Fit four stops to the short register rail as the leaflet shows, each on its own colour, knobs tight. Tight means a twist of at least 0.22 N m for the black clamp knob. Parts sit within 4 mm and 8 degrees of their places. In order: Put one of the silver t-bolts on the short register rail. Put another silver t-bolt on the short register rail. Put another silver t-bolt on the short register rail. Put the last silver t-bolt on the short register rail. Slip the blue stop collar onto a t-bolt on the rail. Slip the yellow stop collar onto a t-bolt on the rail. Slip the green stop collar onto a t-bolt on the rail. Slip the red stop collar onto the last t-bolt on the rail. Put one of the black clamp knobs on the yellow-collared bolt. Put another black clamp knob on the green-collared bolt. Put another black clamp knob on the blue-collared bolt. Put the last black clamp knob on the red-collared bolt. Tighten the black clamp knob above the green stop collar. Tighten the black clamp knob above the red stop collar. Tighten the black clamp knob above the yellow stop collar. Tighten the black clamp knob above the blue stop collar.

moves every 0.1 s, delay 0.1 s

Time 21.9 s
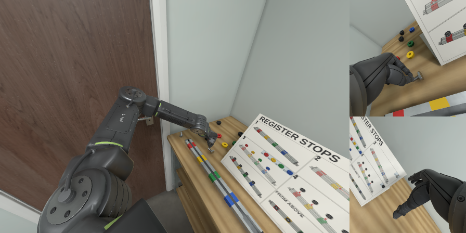C535 R622561242500600500571500570081t513490603i518589604m503590605r489590602l476588586e604538153 L552627360498600502418499443000t513467605i514456605m505464562r492466555l482467549e466551345

L503498496531500521500t501495498i501507498m500500498r500499498l500500499
L502500496531500521500m500500497r500500498l501500498
L502501495531500521500r500500497
L502506495527500519500m500500498l500499498e553496489
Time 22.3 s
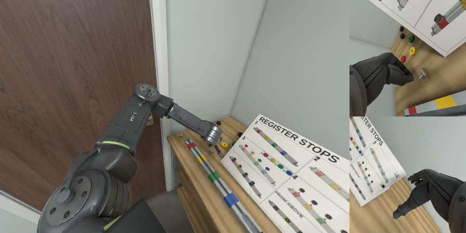C535 R622562242500600500571500570081t513490603i518589604m503590605r489590602l476588586e604538153 L552626360475590536418500443000t513466605i514458605m505463560r492466554l482467548e481549344

L502512495522500515500m500500498
L502516497514500510500t500495498r499499499
L500516497i500504498l500500499
L499513499503500502500r500499499
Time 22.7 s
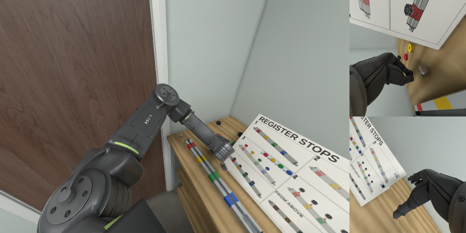C535 R622561242500600500571500570081t513490603i518589604m503590605r489590602l476588586e603538153 L552629359461573556418500443000t513467605i514458605m505463558r492466552l482466547e493551341

L498510499i501503499
Lt501496499i501501500
L499502500t500502499i499493501m500500502r500500502l500500501
Lt500509500i498483502m500500504r500502503l501501502
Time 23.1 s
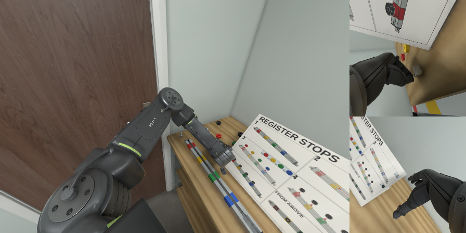C535 R622561242500600500571500570081t513490603i518589604m503590605r489590602l476588586e604538153 L552632359460572557418500443000t512468605i515459605m505463558r492465551l482467546e495552341

Lt500512500i498483501m500500504l501501503
Li498485500m500500503r500501502
Lt500505500
Lt500501500i499498499l500500501
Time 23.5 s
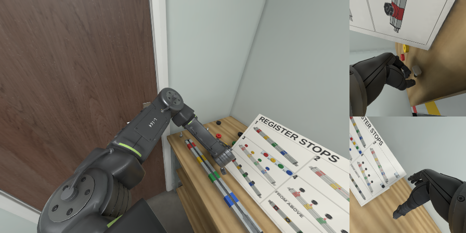C535 R622561242500600500571500570081t513490603i518589604m503590605r489590602l476588586e604538153 L552632359460572557418500443013t512479605i513443606m505464562r492467554l483468549e495553341

Lr500499501
hold
Li500501500
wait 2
L500496498
L503489494
L506481490498500499500
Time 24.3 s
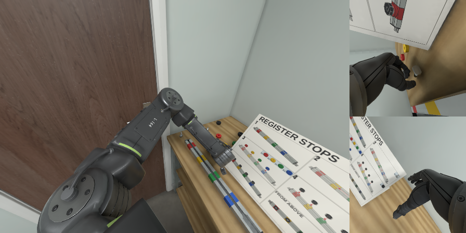C535 R622561242500600500571500570081t513490603i518589604m503590605r489590602l476588586e604538153 L553632359460572557418500443014t512479605i512442606m505464562r492466555l482468550e495552341

L507475489495500496500e497484499
L504475492488500492500
L500479498479500486500
L496484503471500480500
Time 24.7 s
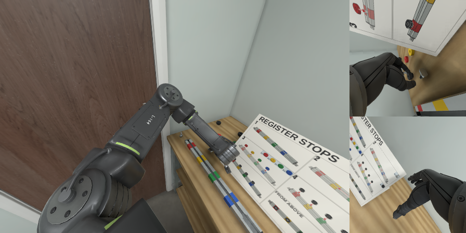C535 R622561242500600500571500570081t513490603i518589604m503590605r489590602l476588586e603538153 L555625356464578551418500443014t512479605i512442606m505464562r492466555l482468550e489547342

L494485507466500476500
L493487508466500476500e437506508
L493487508468500477500e448505503
L495490506476500482500
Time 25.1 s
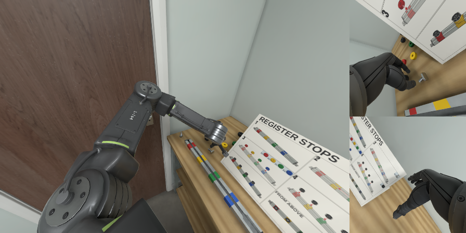C535 R622561242500600500571500570081t513490603i518589604m503590605r489590602l476588586e604538152 L554621356487598517418499443014t512479605i512442606m505464562r492466555l482468550e469548345

L497493504486500488500
hold
L499499500498500498500
hold
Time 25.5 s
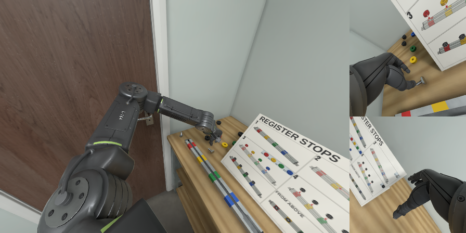C535 R622561242500600500571500570081t513490603i518589604m503590605r489590602l476588586e604537153 L554618357500600501418500443014t512479605i512442606m505464562r492466555l482468550e463548345

hold
L497507504492508496500t500498500
L495513509484514492500
L493519515477513487500t500499500
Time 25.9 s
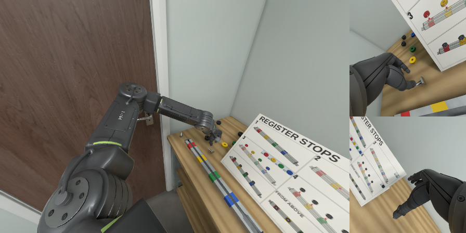C535 R622561242500600500571500570081t513490603i518589604m503590605r489590602l476588586e604537153 L554620357501600495415499447013t512478605i512442606m505464562r492466555l482468550e461550345

L493521519473507483500
L493521520473502483500
L493520517476500485500
L497520507484499490500
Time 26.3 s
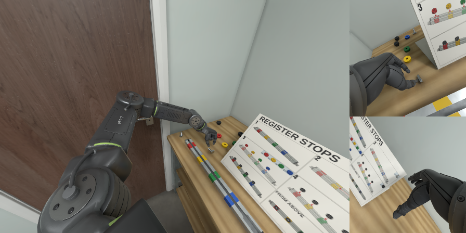C535 R622561242500600500571500570081t513490603i518589604m503590605r489590602l476588586e604537153 L552627362516592465411499455012t512478605i512442606m505464562r492466555l482468550e458562345

L501521497
L504519491497500498500
L504516490499500499500
L503511492
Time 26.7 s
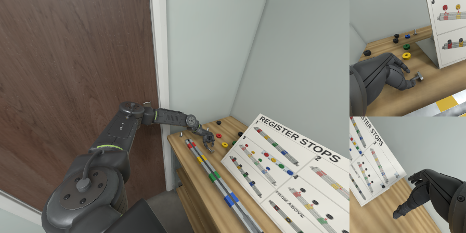C535 R622561242500600500571500570081t513490603i518589604m503590605r489590602l476588586e604537153 L553633362522587455411500455012t512478605i512442606m505464562r492466555l482468550e459568344

L501507495t500497500i500505500
Lt500495500i501507500
Li501507500
Lt500495500i501509499
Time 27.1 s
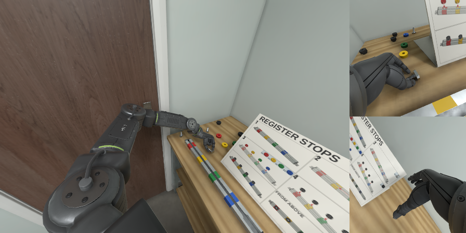C535 R622561242500600500571500570081t513490603i518589604m503590605r489590602l476588586e604537153 L553636361523587455411500454007t513475605i513446606m505464562r492466555l482468550e459569344

Lt500495500i501508499
L500501499t500495500i501507500
Lt499497500i500503500
Lt500494498i501505498m500500499
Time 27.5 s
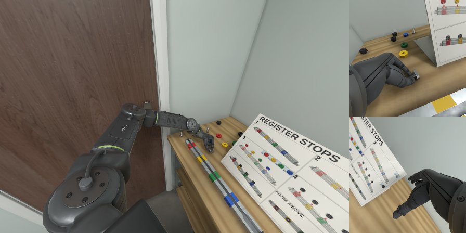C535 R622561243500600500571500570081t513490603i518589604m503590605r489590602l476588586e604537153 L553636361523587455411500455002t513472605i514453606m505464562r492466555l482468550e459569345

Lt500489496i501509496m500500498r500500498l500499498
Lt501486495i502511495m500500497l501500498
Lm500500497r500500497l501500498
Li502512496m500500497l500500498
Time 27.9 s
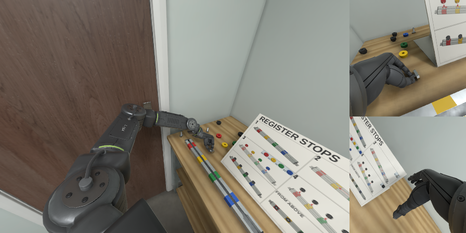C535 R622561243500600500571500570081t513490603i518589604m503590605r489590602l476588586e604537153 L554636361523587455411500455000t514471605i514454605m505463560r492466553l483467548e459569344

Lm500500497r500500498l500500498
Lt500487496r500500498l500500498
L499501499i502512495m500500497r500500498l500500498
hold
Lm500500498r500500498l500499498
Lm500500498r500500498
hold
L499500499
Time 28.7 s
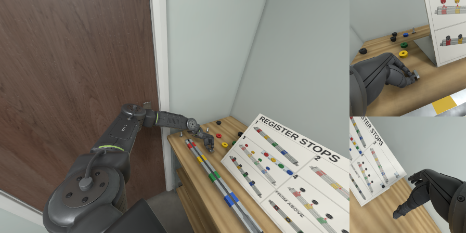C535 R622561243500600500571500570081t513490603i518589604m503590605r489590602l476588586e604537153 L554636361523587455411500455000t514471605i514455605m506463554r492466549l482466544e459569344

L499498499m500499499r499499499l500499499
L499495499
L499490499t500488496i502510496
L500486498503500501500t500492498i501506498r500499499e499486501
L501483497508500504500t501493498i501505498m500500501r500499500l500500501
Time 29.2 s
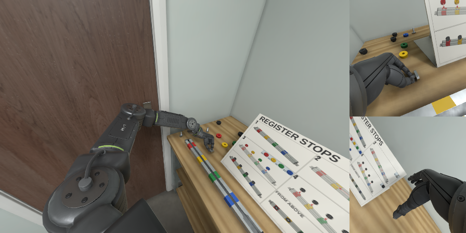C535 R622561242500600500571500570081t513490603i518589604m503590605r489590602l476588586e604537153 L553634360523587455411500455000t512471605i514454605m506462553r491465548l482465543e458567344

L501484496516500509500m500500502r500499501l500500502
L501487494525501513500i501507498r500500502e512460502
L501491494531501516500t502492497i501508497r500500501e514467501
L502493494535500518500t502491497i502510497e518481501
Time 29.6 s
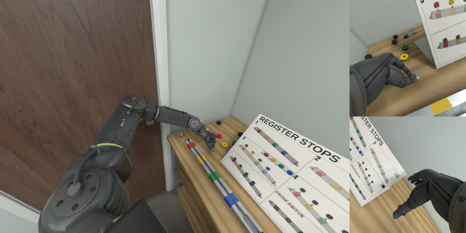C535 R622561242500600500571500570081t513490603i518589604m503590605r489590602l476588586e604537153 L554631360515594469411499455000t512471605i514453606m506462555r491464549l482465544e460559345

L503495496537500518500t502489497i502511496m500500499r500500499l500500499e522490501
L504496497538499517500t502488497i502511496r500499498e530492500
L503499497538500517500t502487496i502512495m500500498
L503501496538500518500l500500499
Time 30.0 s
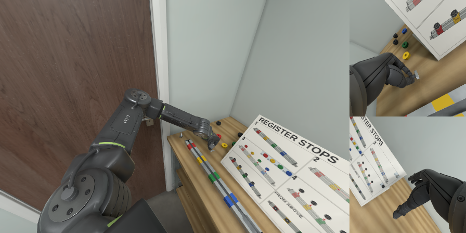C535 R622562242500600500571500570081t513490603i518589604m503590605r489590602l476588586e604538153 L553630359494599509411498455000t513471605i514454606m506462554r492464548l481465544e467554345

L502502496538500518500
L502504495537500518500
L501505495531500515500
L502504496520500510500
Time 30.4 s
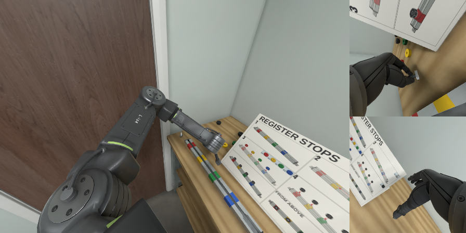C535 R622561242500600500571500570081t513490603i518589604m503590605r489590602l476588586e604537153 L554630360473580554411500455000t513470605i516454606m506462553r492464547l481465543e485554344

L500503497t503489497i500511496
Lt503493498i499507497
Lt502494498i499506498m500500501r500501501l501500501
Lm500500502
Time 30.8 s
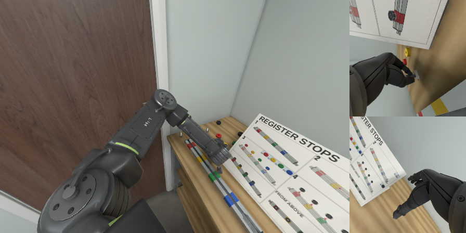C535 R622561242500600500571500570081t513490603i518589604m503590605r489590602l476588586e603537153 L554630359468570563411500455000t514470605i515454606m506462553r492464547l481465543e489555343

Lm500501503r500501502l501501502
hold
L499500499
L499503499e504500499
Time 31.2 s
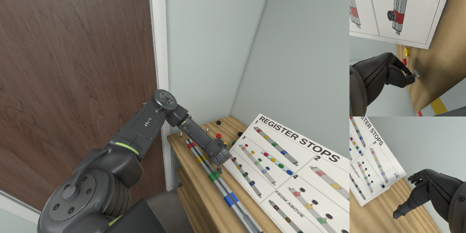C535 R622561242500600500571500570081t513490603i518589604m503590605r489590602l476588586e604537153 L554630359468570563411500455000t514471605i513453606m506463556r492465549l482466545e489555343

L499507500e504501499
L499508500
L499507500
L499504500
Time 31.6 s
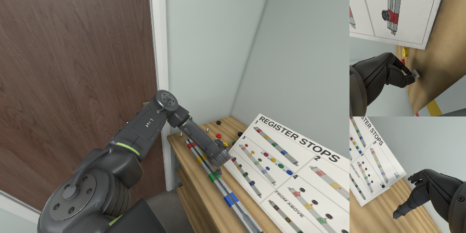C535 R622561242500600500571500570081t513490603i518589604m503590605r489590602l476588586e604537153 L554633359468570563411500455000t514471605i513453606m506463556r492465549l482466545e490555342

L499503500t501496499i501505498
Lt500499500i500502500
Lt500501500i500499500
Lt501501500i500499500
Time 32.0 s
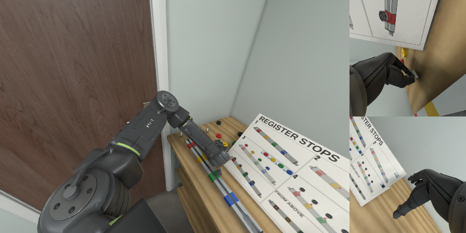C535 R622561243500600500571500570081t513490603i518589604m503590605r489590602l476588586e604537153 L554633359468570563411500455001t513471605i513452606m506463556r492465549l482466545e491556343

Lt501502500i500498500
Lt501502500i500497500
Lt500505500i499493500m500500501r500500501l500500501
Lt499506500i499491499m500501503r500500502l500500502
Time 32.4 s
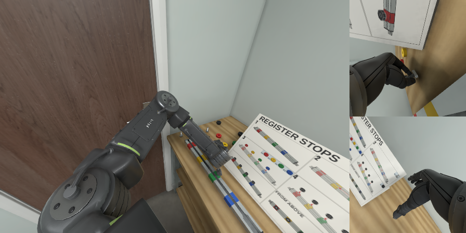C535 R622561242500600500571500570081t513490603i518589604m503590605r489590602l476588586e604537153 L554634359468570563411500455004t514474605i513450606m506463556r492465549l482466545e490556342

Lt499504500m500500504l500500503
Li500497500m500500504r500500502
Li500499500
Lm500500502r500500502l500500501
Lt499500500l500500501
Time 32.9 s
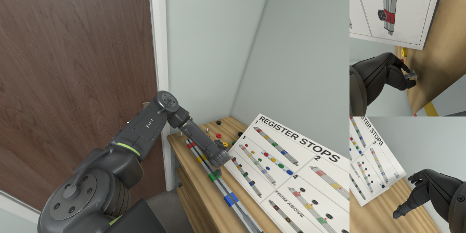C535 R622561242500600500571500570081t513490603i518589604m503590605r489590602l476588586e604537153 L554633359468570563411500455013t513478605i513443605m506464561r492465553l482466548e490556342

Lr500500502
Ll500500501
hold
L499498499r500501501
L501493495
L503486491499500499500r500501501l501501501
L505478488496500498500
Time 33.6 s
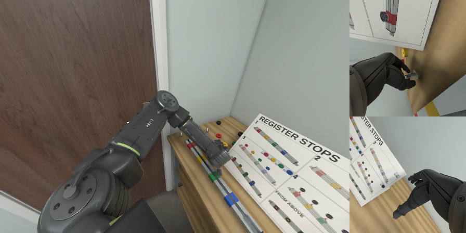C535 R622561242500600500571500570081t513490603i518589604m503590605r489590602l476588586e604537153 L554632358468571563411500455013t512478605i513442605m506464562r492466555l482466549e490556342

L504474489491500496500
L501475495482500491500
L498479501473500486500e456487508
L495482506465500482500
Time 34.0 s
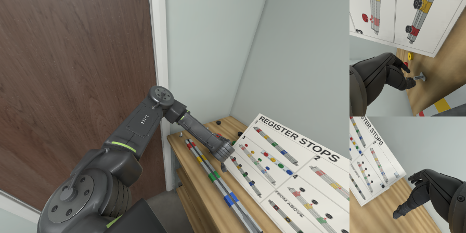C535 R622561242500600500571500570081t513490603i518589604m503590605r489590602l476588586e603537153 L556624355474583550411500455013t512478605i513442605m506464562r492466556l482467550e482551344

L495482508462500480500
L495483508464500481500
L496486507469500483500
L497490505479500488500
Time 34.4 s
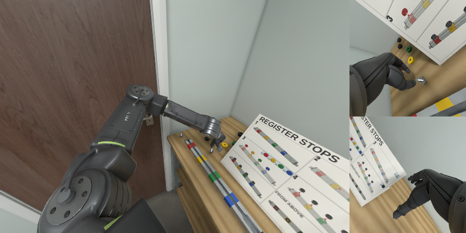C535 R622561242500600500571500570081t513490603i518589604m503590605r489590602l476588586e604538153 L555620356494599511411499455013t512478605i513442605m506464562r492466556l482467550e466551345

L498494503488499493500
hold
L499499500498500499500
hold
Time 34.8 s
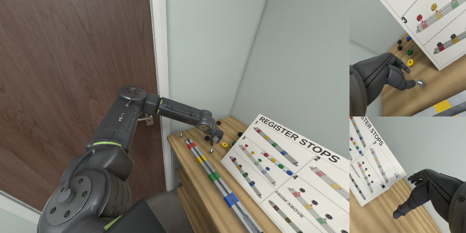C535 R622561242500600500571500570081t513490603i518589604m503590605r489590602l476588586e604538153 L555619357500600500411500454013t512478605i513442605m506464562r492466556l482467550e463551345

hold
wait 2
Lt500504500i500496501m499500504
Lt500513502i500487502m499496520
Lt500524501i502477501m498477537
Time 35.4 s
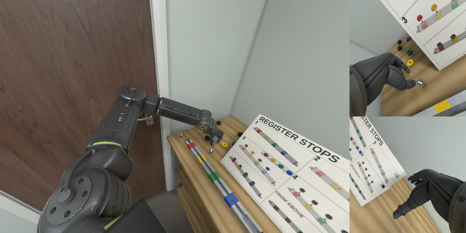C535 R622561242500600500571500570081t513490603i518589604m503590605r489590602l476588586e604538153 L555619357500600500411500455016t512480605i513440606m505464564r492466556l482467550e462551345

Lt500527498i505476499m498459538
Lt500520497i505482497m498453523
Li505491497m502470506
Lm502483500
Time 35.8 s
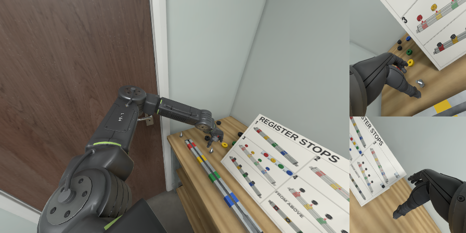C535 R622561242500600500571500570081t513490603i518589604m503590605r489590602l476588586e604538153 L555619357500600500411500455078t512508604i517414605m503421606r492466556l482467550e462551345

hold
Lt500498501i501501500m501504500
L499498499500503500500t500492501i501506500m501511500
L499497499500506500500t500487501i501509500m500511500
